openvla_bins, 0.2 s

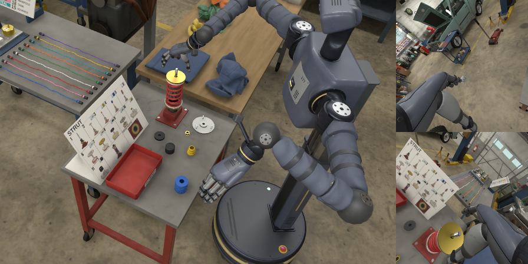R -100 -299 1793, -12 65 75, -97 -24 5, 96, tips 15 -12 123, 24 106 124, 6 106 125, -10 40 66, -22 39 60. L 61 156 1147, -11 64 76, 86 -32 40, 96, tips 15 12 123, 21 -106 124, 4 -106 125, -13 -107 122, -28 -104 102. Base. Camera 1512, 11 -65 -76

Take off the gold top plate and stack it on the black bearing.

129 132 141 128 128 128 255 128 128 128 128 128 128 128 128 128 128 128 128 128 128 128 128 128 128 128 128 128 255 128 128 128 128 128 128 128 128 128 128 128 128 128 128 128 128 128 128
